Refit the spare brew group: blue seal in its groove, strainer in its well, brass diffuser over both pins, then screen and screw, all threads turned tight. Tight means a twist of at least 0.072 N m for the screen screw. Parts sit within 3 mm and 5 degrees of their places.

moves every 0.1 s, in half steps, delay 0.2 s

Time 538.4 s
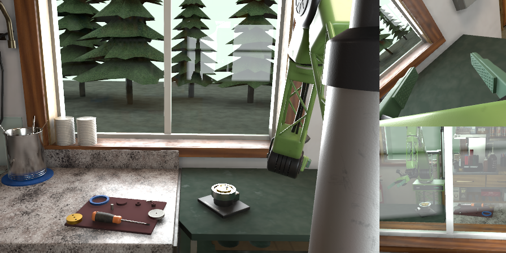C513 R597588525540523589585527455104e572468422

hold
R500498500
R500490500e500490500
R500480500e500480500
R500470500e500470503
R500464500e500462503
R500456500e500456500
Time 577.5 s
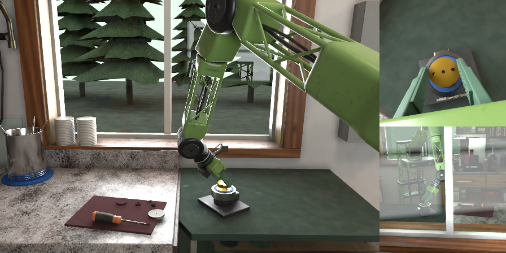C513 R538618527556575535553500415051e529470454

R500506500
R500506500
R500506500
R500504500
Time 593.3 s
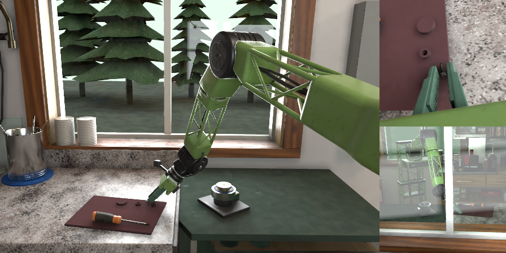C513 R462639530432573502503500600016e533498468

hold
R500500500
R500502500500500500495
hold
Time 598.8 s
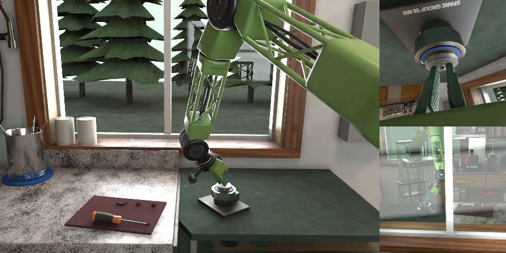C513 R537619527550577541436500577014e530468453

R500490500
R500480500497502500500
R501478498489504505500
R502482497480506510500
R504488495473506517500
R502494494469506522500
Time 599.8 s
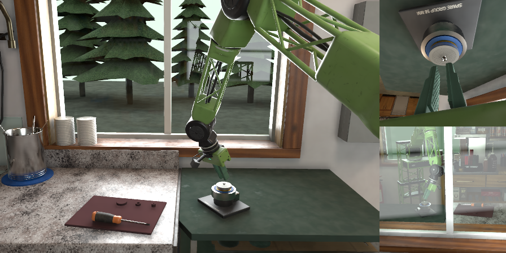C513 R537614526538591518440509579014e539461454

R494498501483500537500
R494504501488498536503
R497514500493498527500
R499526502496498519500
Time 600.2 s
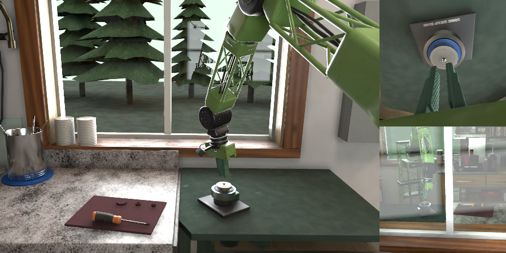C513 R536613525515599504437507578014e550459457

R498532499
R500530500
R498520499
R500514500
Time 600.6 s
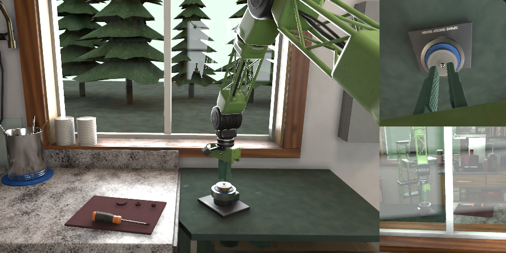C513 R535618526500600500436500577017e555461460

R501508498
hold
hold
hold
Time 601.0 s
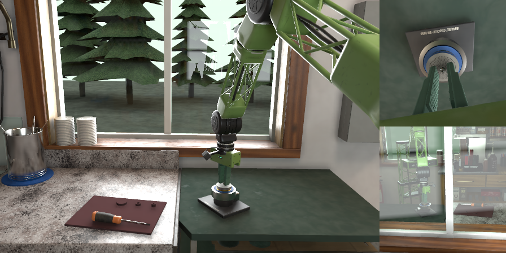C513 R535621526500600500436500577017e555463461

R500500500500500500497
hold
R500502503500482500500
R500502503500450500500
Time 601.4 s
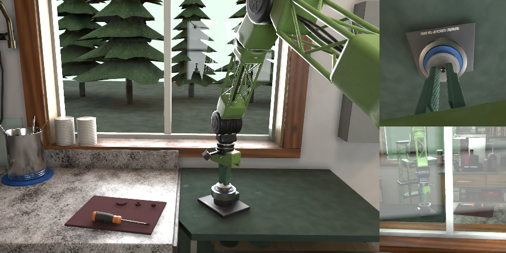C513 R535621525500600500436500577014e555463461

R500500500500426500500
R500498497500416500500
R500500500500416500500
R500502500500416500500
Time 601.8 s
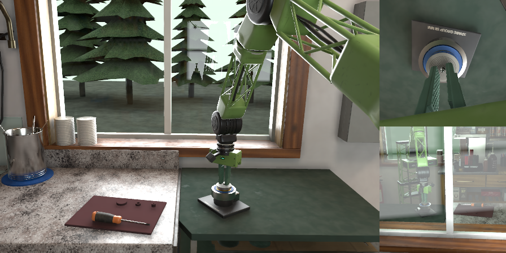C513 R535621526500600500411500546014e555464462

R500500500500416500500
R500498500500422500500
R500500500500452500500
R500502500500482500500
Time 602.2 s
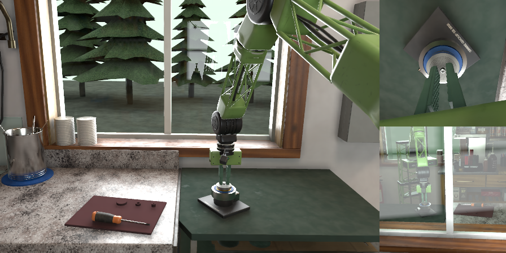C513 R535621526500600500400500493014e555463462

hold
R500500500500500500495
hold
R500502500
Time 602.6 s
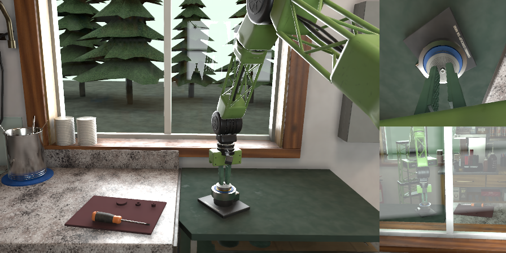C513 R535621526500600500404500472014e555463462

hold
R500502500500500500495
hold
hold
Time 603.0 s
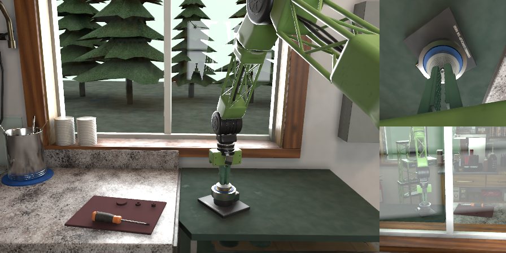C513 R535621526500600500404500472008e555464462

hold
R500502500500506500500
R500502500500534500500
R500502500500564500500
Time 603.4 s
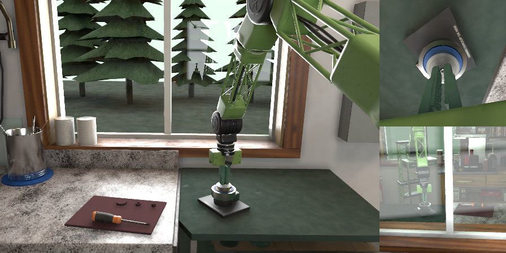C513 R535621526500600500404500472007e555464462

R500502500500580500500
R500502500499582502500
R500502500499582502500
R500502500500582500500
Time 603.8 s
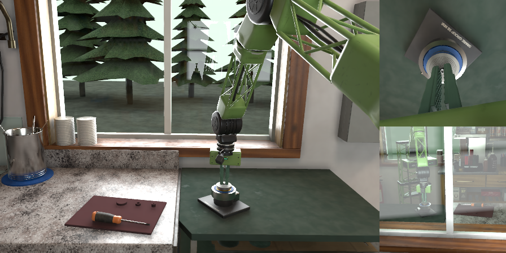C513 R535621526500600500402500518007e555464462

R500502500500582500500
R500502500500582500500
R500502500500582500500
R500502500500582500500
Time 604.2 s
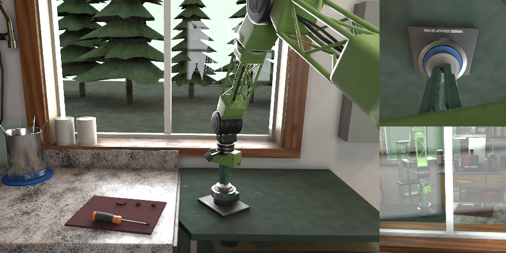C513 R535621526500600500429500571007e555464462

R500502500500582500500
R500502500500582500500
R500502500500582500500
R500502500500582500500
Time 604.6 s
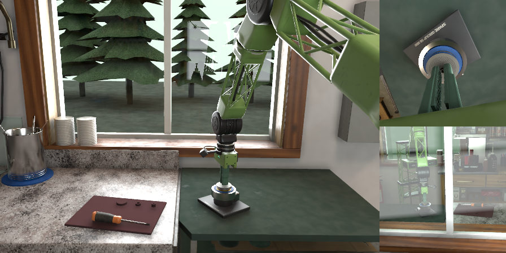C513 R535621526500600500482500598007e555464462

R500502500500582500500
R500502500500580500500
R500502500500580500500
R500502500500582500500
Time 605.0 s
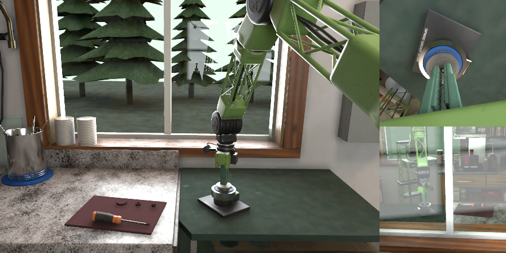C513 R535621526500600500542500591007e555464462

R500502500500574500500
R500502500500544500500
R500502500500516500500
hold
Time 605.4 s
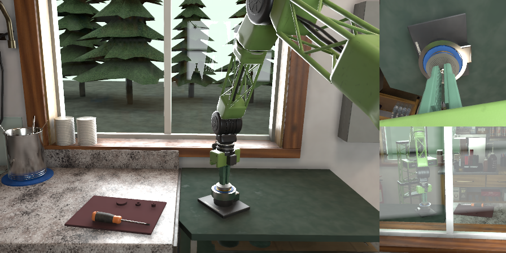C513 R535621526500600500583500556007e555464462

hold
R500502500500498500510
R500500500500498500506
hold
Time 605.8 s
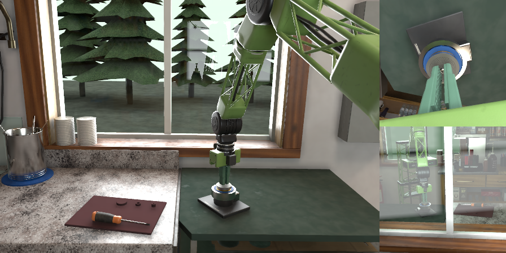C513 R535621526500600500585500553007e555464462

hold
R500500500500492500500
R500498500500464500500
R500500500500434500500
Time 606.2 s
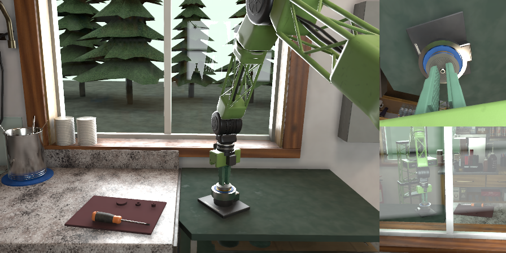C513 R535621526500600500584500554013e555464462

R500500500500420500500
R500500500500416500500
R500500500500416500500
R500500500500418500500
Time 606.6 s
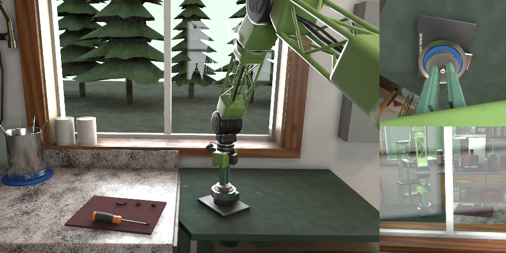C513 R535621526500600500550500587013e555464462

R500500500500418500500
R500500500500418500500
R500500500500418500500
R500500500500418500500
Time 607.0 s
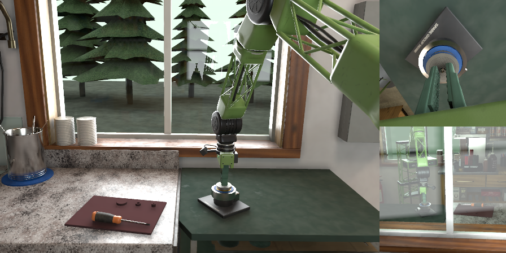C513 R535621526500600500491500600013e555464462

R500500500500418500500
R500500500500418500500
R500500500500418500500
R500500500500418500500
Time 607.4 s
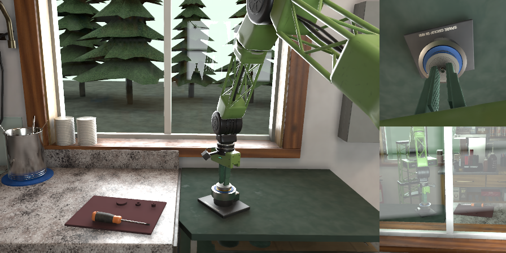C513 R535621526500600500435500576013e555464462

R500500500500418500500
R500500500500418500500
R500500500500418500500
R500500500500418500500
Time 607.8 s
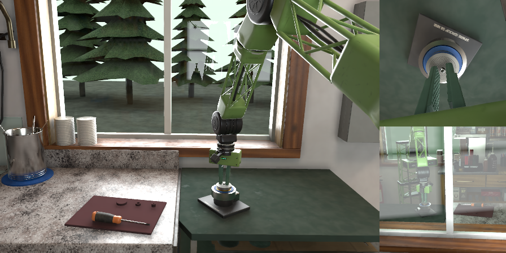C513 R535621526500600500403500526013e555464462

R500500500500418500500
R500500500500418500500
R500500500500418500500
R500500500501418498500
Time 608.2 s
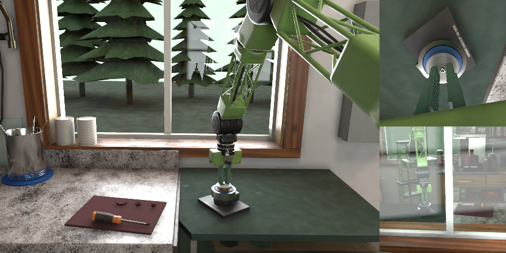C513 R535621526499600500404499473013e555464462

R500500500501418498500
R500500500500418500500
R500500500500418500500
R500500500500418500500
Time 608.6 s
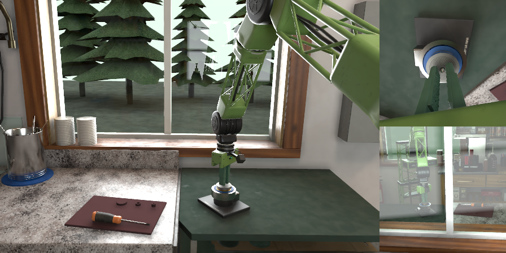C513 R535621526500600500442500418013e555464462

R500500500500418500500
R500500500500418500500
R500500500500418500500
R500500500500418500500
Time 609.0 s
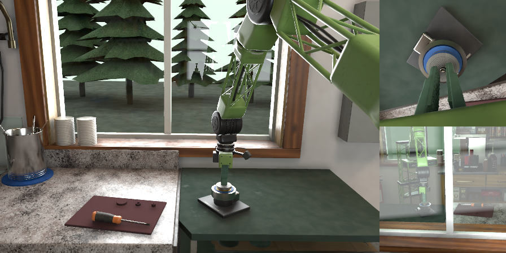C513 R535621526500600500500500400013e555464462

R500500500500418500500
R500500500500418500500
R500500500500418500500
R500500500500418500500
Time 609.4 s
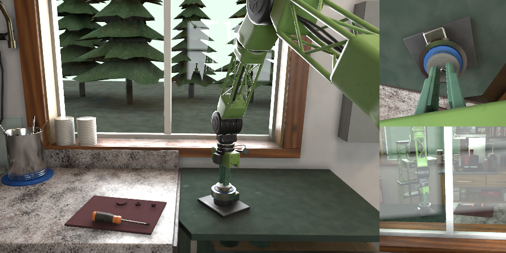C513 R535621526500600500550500414013e555464462

R500502500500418500500
R500500500500418500500
R500500500500418500500
R500500500500430500500
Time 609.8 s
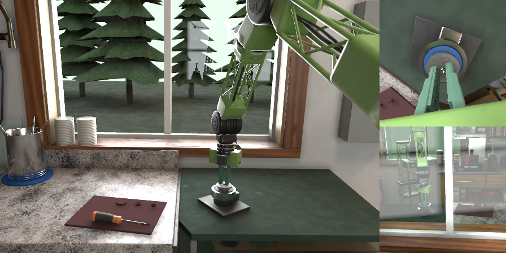C513 R535621526500600500594500465013e555464462

R500500500500460500500
hold
hold
R500500500500502500496
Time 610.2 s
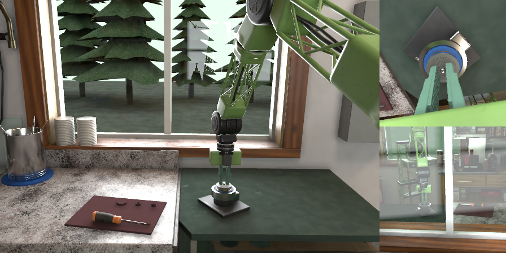C513 R535621526500600500600500505013e555464462

R500502500
hold
hold
R500500500500500500491
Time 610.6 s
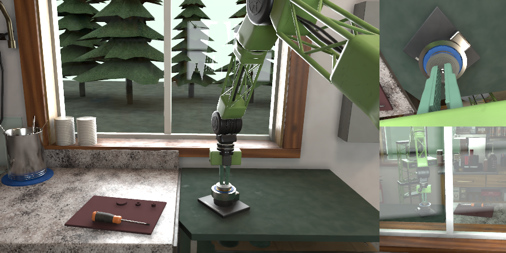C513 R535621526500600500600500504009e555464462

hold
hold
hold
R500500500500512500500
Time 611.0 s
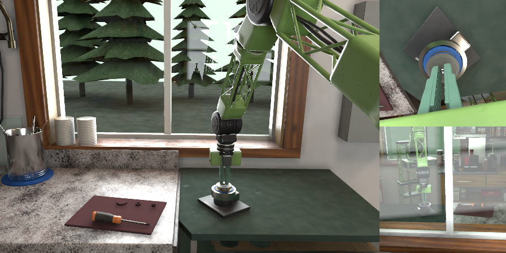C513 R535621526500600500600500504008e555464462

R500500500500544500500
R500500500500570500500
R500500500500580500500
R500500500500582500500
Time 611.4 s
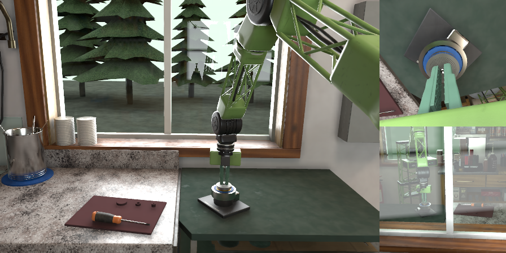C513 R535621526500600500599500483007e555464462

R500500500500582500500
R500500500500582500500
R500500500500582500500
R500500500500582500500
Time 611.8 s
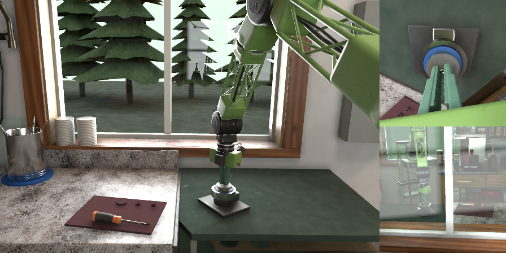C513 R535621526500600500572500430007e555464462

R500500500500582500500
R500500500500582500500
R500500500500582500500
R500500500500582500500
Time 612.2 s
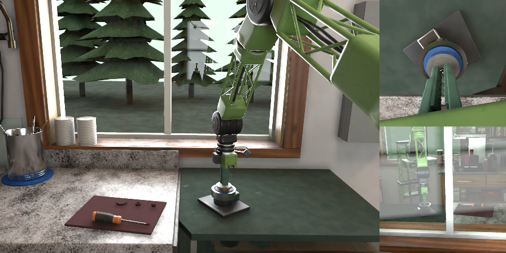C513 R535621526500600500526500403007e555464462

R500500500500582500500
R500500500500582500500
R500500500500582500500
R500500500500582500500
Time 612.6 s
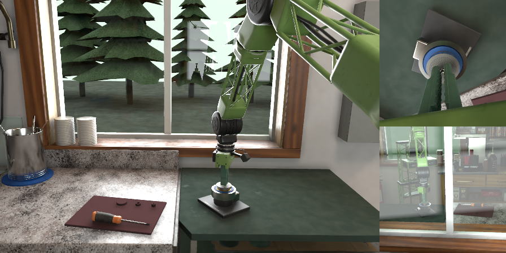C513 R535621526500600500459500409007e555464462

R500500500500582500500
R500500500500582500500
R500500500500582500500
R500500500500582500500
